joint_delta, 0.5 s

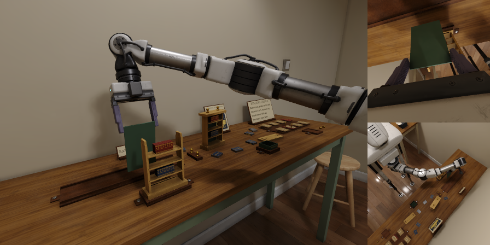R joints -10 106 -85 49 -65 112 66, 709 378 1011, -31 0 -95, -1 -100 1, 89. Torso joints 553. Base. Camera 222 537 1142, 82 -52 -25, -54 -84 -4

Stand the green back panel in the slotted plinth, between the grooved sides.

R570493445569650498517490 B500500500
